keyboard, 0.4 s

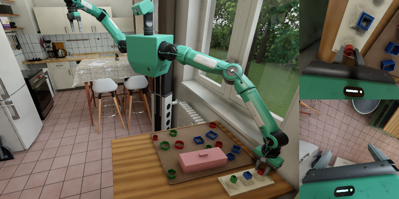R -554 48 1289, 0 100 0, 75 0 -66, 110. L 559 700 544, 1 100 1, -47 -1 88, 30. Base. Camera 757, -1 45 89, 100 2 0

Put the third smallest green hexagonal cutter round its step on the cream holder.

L> a1 r9 z11
